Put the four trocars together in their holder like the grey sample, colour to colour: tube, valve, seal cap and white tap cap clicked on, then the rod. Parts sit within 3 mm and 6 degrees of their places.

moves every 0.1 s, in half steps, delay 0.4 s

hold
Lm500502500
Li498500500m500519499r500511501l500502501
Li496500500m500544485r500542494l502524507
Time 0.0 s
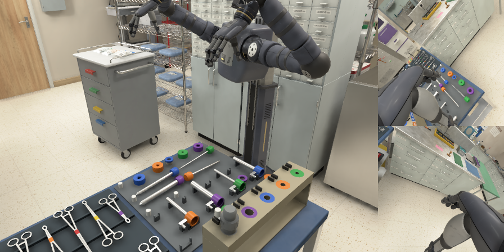C527 R452548573499600500407500463096t515488623i521606624m504606625r487607622l472604602e470529658 L530559486500600500593500537096t515512623i521394624m504394625r487393622l472396602e610566488

Li495500500m501556462r502564467l506554496
Lm502543456r503553448l507562468
Li498500500m502519467r502525453l504540454
hold
Lm501502493r500500492l501500485
Lm500500496l501500497
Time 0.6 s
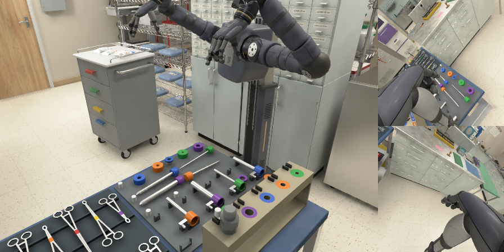C527 R452549573499600500407500463096t515488623i521606624m504606625r487607622l472604602e470529658 L530559486500600500593500537073t515512623i516395624m505452592r489456593l477448599e610566488

Lm500500497r500500498l501500498 B500500503
B500500511
Ll500500498 B500500522
L503500499l500500498 B500500532
B500500542
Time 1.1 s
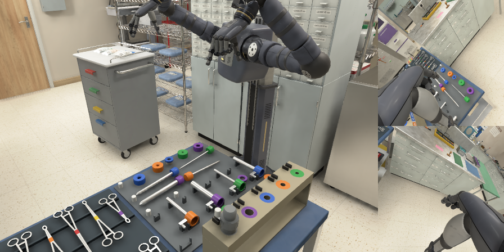C527 R452549572499600500407500463096t515488623i521606624m504606625r487607622l472604602e470529657 L530559486500600500593500537072t515512623i516395624m506456575r490460567l479461563e610566488

R504500497 L504500497 B500500551
B500500558
B500500564
L502500501 B500500570
R501498498 B500500574
